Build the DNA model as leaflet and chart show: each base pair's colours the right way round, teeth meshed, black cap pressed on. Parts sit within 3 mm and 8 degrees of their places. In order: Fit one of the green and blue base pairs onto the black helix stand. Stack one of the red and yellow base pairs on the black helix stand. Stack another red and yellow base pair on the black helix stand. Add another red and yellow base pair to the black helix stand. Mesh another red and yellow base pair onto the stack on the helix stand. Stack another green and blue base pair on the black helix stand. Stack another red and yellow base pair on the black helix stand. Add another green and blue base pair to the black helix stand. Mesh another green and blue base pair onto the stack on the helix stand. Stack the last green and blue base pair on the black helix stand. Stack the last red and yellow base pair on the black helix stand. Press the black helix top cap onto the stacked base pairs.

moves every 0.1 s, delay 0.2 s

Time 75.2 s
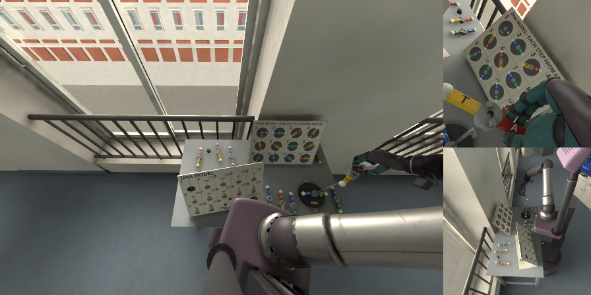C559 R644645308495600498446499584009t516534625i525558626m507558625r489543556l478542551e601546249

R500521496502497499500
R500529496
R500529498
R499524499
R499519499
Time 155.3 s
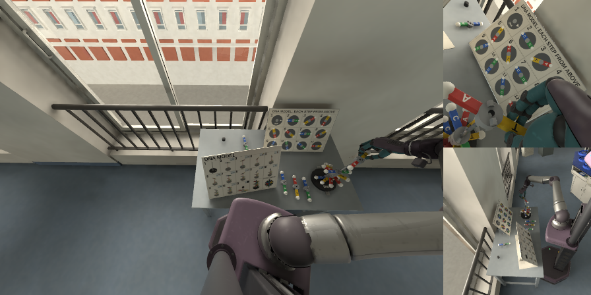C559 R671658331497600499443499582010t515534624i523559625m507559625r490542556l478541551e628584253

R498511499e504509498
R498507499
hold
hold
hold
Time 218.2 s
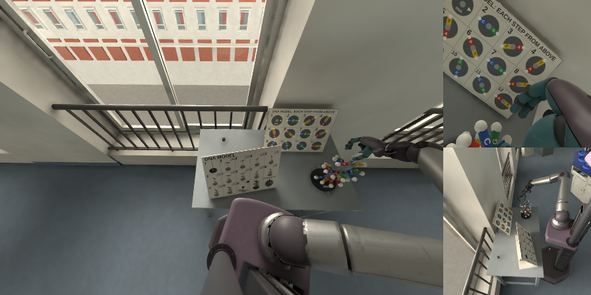C559 R651656336497600501492499600041t515519625i524575625m507575625r490540566l478539559e621569238

R438518527500491500500
R438520528500491500500
R439521527500492500500
R440521527500492499500
R440522527500492499500
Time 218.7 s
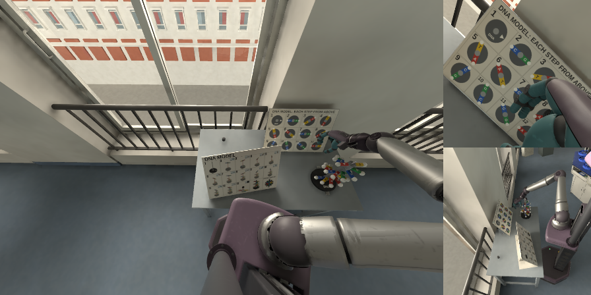C559 R625664349497600500480499598041t515519625i524575625m507575625r490540566l478539559e620567250

R440522527500492499500
R440523527501492500500
R440523526501492500500
R440523526500491500500
R440523527500491500500
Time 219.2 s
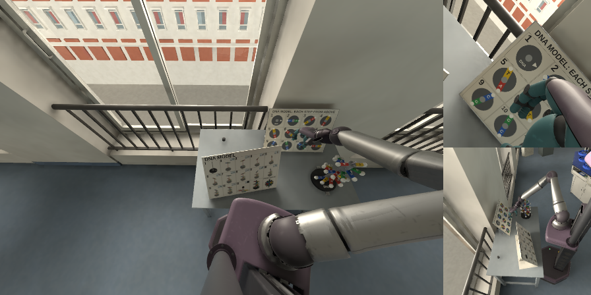C559 R600674361498600500468500595041t515519625i524575625m507575625r490540566l478539559e617567269

R440524527500492499500
R441524526501492499500
R441524526501492499500
R441525525501492500500
R441525526500492500500
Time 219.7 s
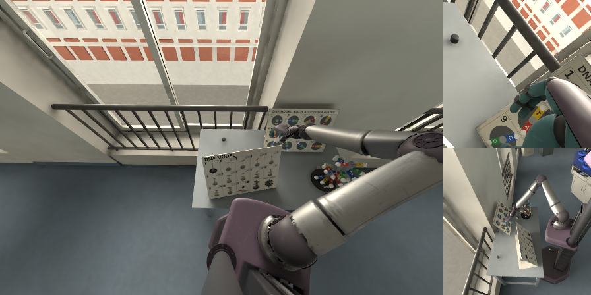C559 R575684372499600500457500590041t515519625i524575625m507575625r490540566l478539559e608571291

R441526525500492500500
R442526525500492499500
R442527523501492499500
R442528523501491500500
R442529522501492500500
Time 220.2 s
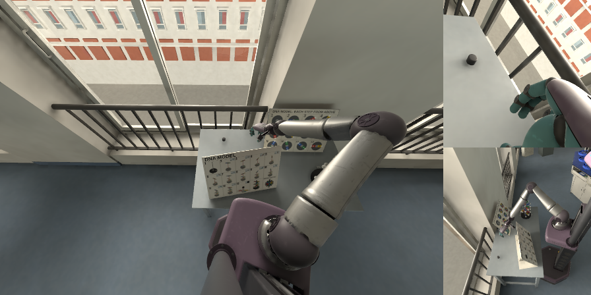C559 R550695384499600499446500584041t515519625i524575625m507575625r490540566l478539559e594580311

R442529523501492500500
R442529522501492500500
R442530522501492500500
R446528520501492500500
R452524518501493500500
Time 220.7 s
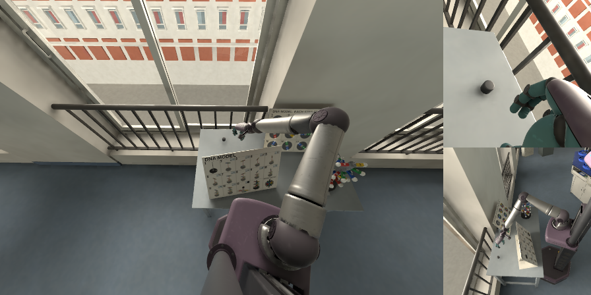C559 R527707393500600500437500578041t515519625i524575625m507575625r490540566l478539559e581591323

R462519515500494500500
R471514511500496500500
R481509507501497500500
R490505503
R496501500
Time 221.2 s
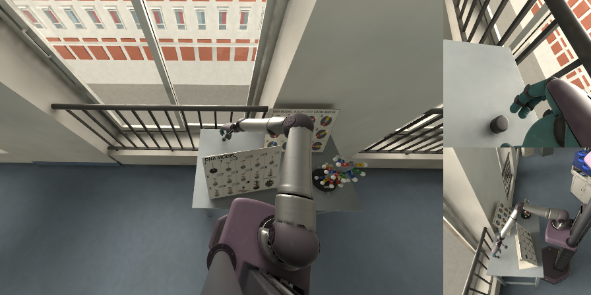C559 R507718401500600499429500571041t515519625i524575625m507575625r490540566l478539559e566607331

R499499499500500500500
hold
R501499499
R501501499
R502510499
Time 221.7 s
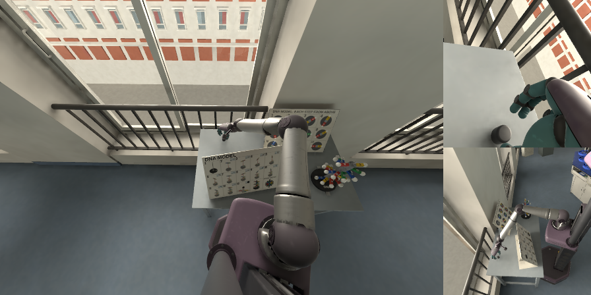C559 R505719402500600500428500570041t515519625i524575625m507575625r490540566l478539559e565608331

R502520499
R501523499
R501519499
R500511499
R501505499
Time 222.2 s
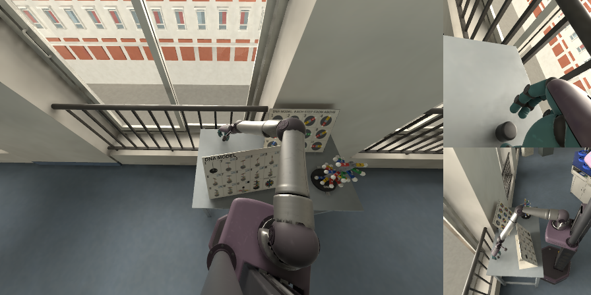C559 R505725402500600500428500570041t515519625i524575625m507575625r490540566l478539559e565614332

hold
Rt500506500i500495500m500495500
hold
Rt500506500
Rt500505500i500495500m500495500
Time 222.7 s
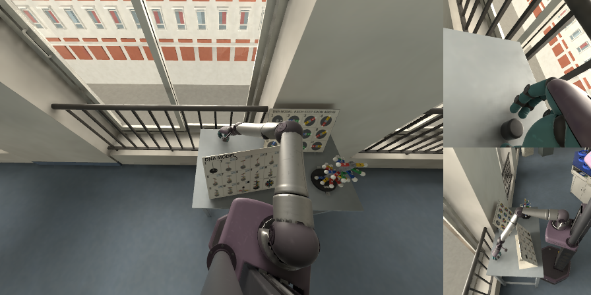C559 R505727402500600500429500570037t515521625i524573625m507573625r490540566l478539559e565616332

Rt500505500m500495500
Rt500505500i500496500m500495500
Rt500505500i500495500m500495500
Rt500505500m500495500
Rt500500499i500498500m500495500
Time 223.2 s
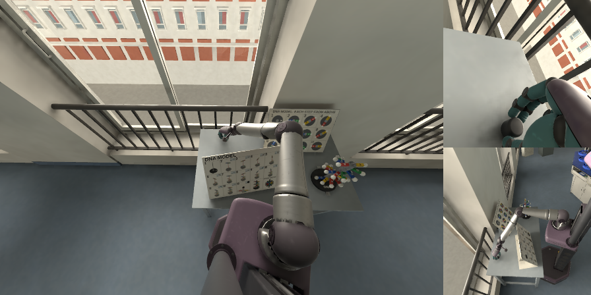C559 R505727402500600500429500570022t515529625i524566625m507566625r490540566l478539559e565616332

Rt501508498i500498499m500498499
Rt502520493i499492497m499493496r500500498l501500498
Rt503525492i498490497m499492496r500500497
Rt502522492m499491496l501500497
Ri498489497m500490496r500500497
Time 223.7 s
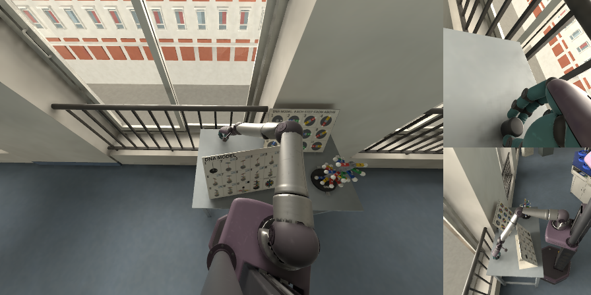C559 R505727402500600500429500570018t515532624i524565625m506564625r490540565l479539558e565616332

Ri498488496r500500497l501500498
Rt502521493i498487496l500500498
Rt502522492m500489496r500500497l500500498
Rl500500498
Rt502523491m499489495r500501497l500501498
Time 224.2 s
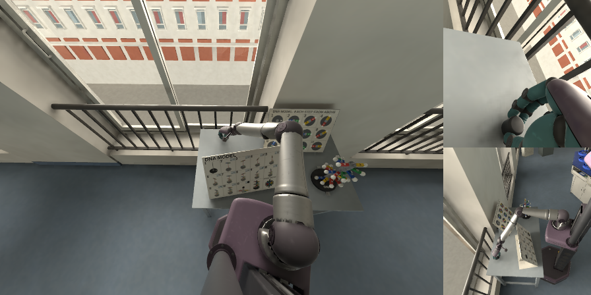C559 R505727402500600500429500570017t515532624i523565625m506564625r490540561l479539555e565616332

Ri498487496l500501498
hold
R502498498m500489495r500501498l500501498
Rt502524491i499486495m500488495
Rl500501499
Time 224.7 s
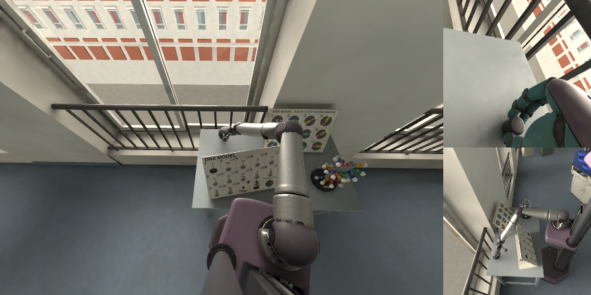C559 R505727402500600500429500570016t515533624i523565625m505563625r490541558l479540552e565616332

Rt502525490i498485495r499502499
hold
hold
R501489499t502527489m500487494
R503477498
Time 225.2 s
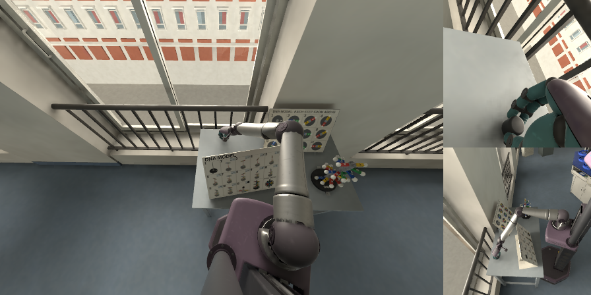C559 R506727402500600500429500570016t515533624i524564625m505563625r490543556l478541551e566615332

R513465494501503500500i497485495m500486494
R526459488500506500500
R540458483500509500500
R550460479500511500500
R556464476500513500500
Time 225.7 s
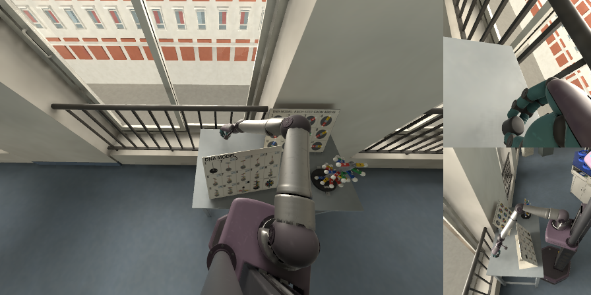C559 R511716400500600500431500573016t515533624i523564625m505563625r490543556l478541551e570600329

R558466475500513500500
R559469475500514500500
R560470475500514500500
R560472474500514500500
R560472474500513500500
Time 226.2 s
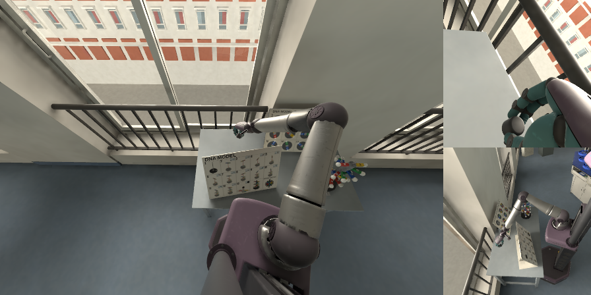C559 R535701390500600501447499584016t515533624i523564625m505563625r490543556l478541551e582580318

R561473474500513500500
R561473474500514500500
R560473474500514500500
R560473473500514500500
R560474473500514500500
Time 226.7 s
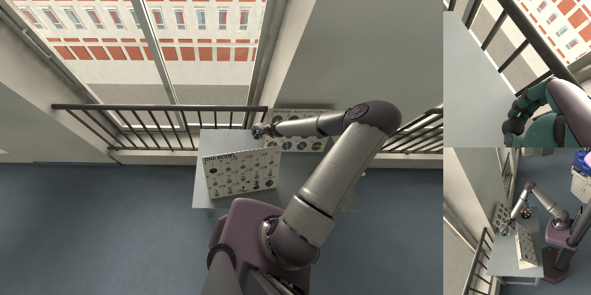C559 R560689380500600502465499594016t515533624i523564625m505563625r490543556l478541551e593566303

R560474472500514499500
R559475471500514499500
R558475470500514500500
R559475469500514500500
R559475468500514500500
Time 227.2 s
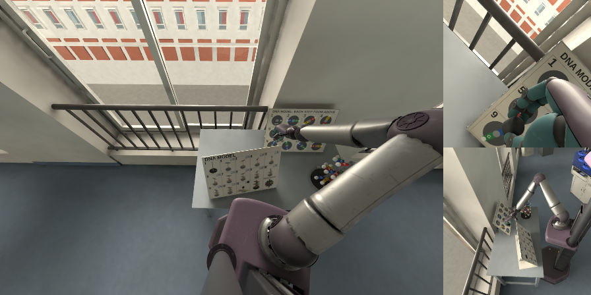C559 R583679370501600502483498599016t515533624i523564625m505563625r490543556l478541551e600559288

R558475467500514500500
R557476466500514500500t501527489i498484495
R557477466500514500500
R557476466500514499500
R557476466500514499500
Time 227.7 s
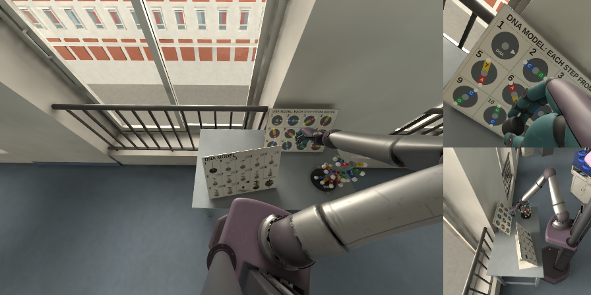C559 R611668355501600502506498600016t514533624i524564625m505563625r490543556l478541551e605552265

R557476466500515499500
R557478466500515500500
R557478466500515500500
R558479465500514500500
R557479466500514500500
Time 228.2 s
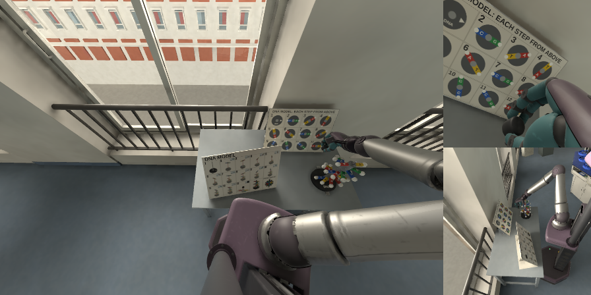C559 R636658341502600502528498596016t513533624i524563625m505564625r490543556l478541551e604549250

R551481469500513500500
R544484473500511499500
R533488479500508499500
R525491484500506499500t504527489i497485494m500486493
R514495490500504500500
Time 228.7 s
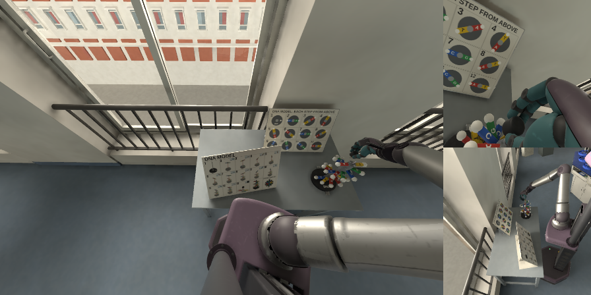C559 R658651328502600501545498589016t513533624i524563625m505564625r490543556l478541551e604549243

hold
hold
hold
hold
hold
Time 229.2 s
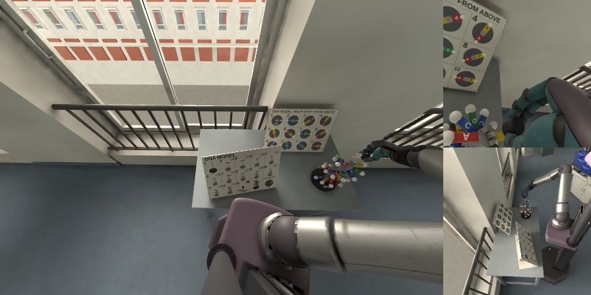C559 R663649325502600501549498587016t514533624i523564625m505563625r490543556l478541551e604549242

hold
R497499500
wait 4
R498509499501500499500t504532486i498482493m500484492
R497519499t504533485i498481493m500483492
R497525499501500499500
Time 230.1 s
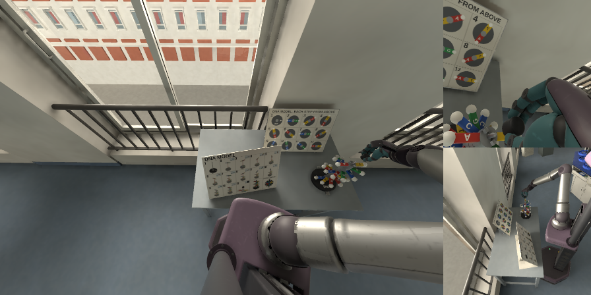C559 R663649325503600501549498587016t514533624i523564625m505563625r490543556l478541551e604549243

R498523499501500499500
R498520499t505533485
R499517499
R499515500
R499514499
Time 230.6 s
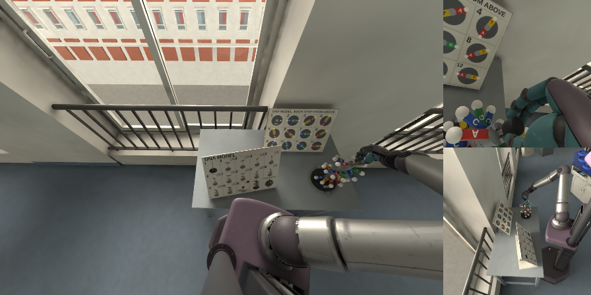C559 R662659325504600503549496587015t514533624i525563625m506563625r490543556l478541551e608553244

R499512499
R499511499
R499511499
R499514499
R499515499
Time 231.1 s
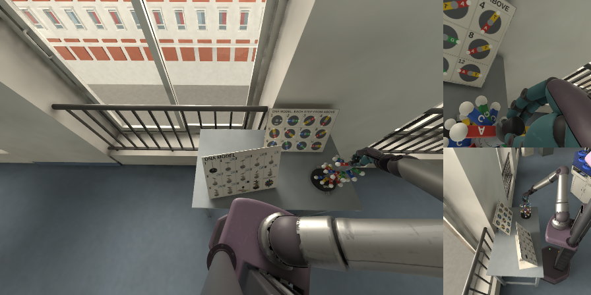C559 R663663325504600503549495587015t514533624i525562625m506563624r490543556l478541551e611555245

R499516499t506535483i496484494m500484493
R499517499
R499518499
hold
hold
